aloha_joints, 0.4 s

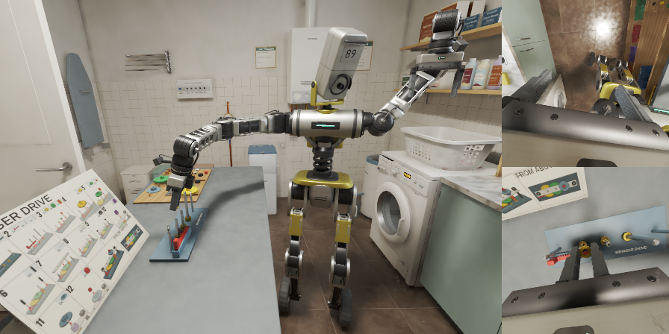R joints 91 42 -93 47 -105 86 78, 591 -459 137, 8 -28 -96, -95 -30 0, 20. L joints 24 141 12 103 149 -110 19, 229 333 465, 0 0 -100, 0 -100 0, 110. Torso joints 464. Base. Camera 1208 17 507, -90 -30 -32, -30 95 -3
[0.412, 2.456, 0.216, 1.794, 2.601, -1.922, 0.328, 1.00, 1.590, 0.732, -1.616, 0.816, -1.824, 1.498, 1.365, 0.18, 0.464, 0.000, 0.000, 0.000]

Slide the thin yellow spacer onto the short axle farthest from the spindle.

[0.412, 2.456, 0.216, 1.794, 2.601, -1.922, 0.328, 1.00, 1.540, 0.651, -1.618, 0.696, -1.830, 1.441, 1.362, 0.00, 0.464, 0.000, 0.000, 0.000]
